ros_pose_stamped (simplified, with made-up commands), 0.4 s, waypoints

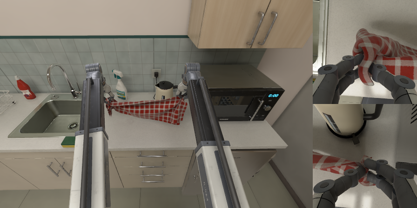R 775 -35 239, 35 8 -93, 34 -94 5, 0, tips 0 -7 144, 12 7 146, -12 6 146. L 682 434 222, 24 4 -97, 22 -98 1, 0, tips 0 10 147, 12 -8 148, -12 -6 147. Camera 46 15 763, 76 13 -63, 16 -99 0
right_pose: {position: {x: 0.7750, y: -0.0346, z: 0.2395}, orientation: {x: -0.968, y: -0.174, z: -0.180, w: 0.009}}
right_gripper: {position: 0.0000}
right_thumb: {thumb_x: 0.0000, thumb_y: -0.0072, thumb_z: 0.1440}
right_index: {index_x: 0.0115, index_y: 0.0067, index_z: 0.1456}
right_middle: {middle_x: -0.0115, middle_y: 0.0063, middle_z: 0.1456}
left_pose: {position: {x: 0.6818, y: 0.4340, z: 0.2220}, orientation: {x: -0.986, y: -0.109, z: -0.122, w: 0.009}}
left_gripper: {position: 0.0000}
left_thumb: {thumb_x: 0.0000, thumb_y: 0.0099, thumb_z: 0.1468}
left_index: {index_x: 0.0115, index_y: -0.0077, index_z: 0.1481}
left_middle: {middle_x: -0.0115, middle_y: -0.0064, middle_z: 0.1473}

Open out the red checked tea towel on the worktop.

right_pose: {position: {x: 0.8035, y: -0.0362, z: 0.2470}, orientation: {x: -0.972, y: -0.090, z: -0.217, w: 0.019}}
right_thumb: {thumb_x: 0.0000, thumb_y: 0.0023, thumb_z: 0.1393}
right_index: {index_x: 0.0115, index_y: -0.0006, index_z: 0.1422}
right_middle: {middle_x: -0.0115, middle_y: -0.0003, middle_z: 0.1428}
left_pose: {position: {x: 0.7151, y: 0.4607, z: 0.2505}, orientation: {x: -0.984, y: -0.090, z: -0.155, w: 0.015}}
left_thumb: {thumb_x: 0.0000, thumb_y: -0.0071, thumb_z: 0.1390}
left_index: {index_x: 0.0115, index_y: 0.0063, index_z: 0.1420}
left_middle: {middle_x: -0.0115, middle_y: 0.0049, middle_z: 0.1420}
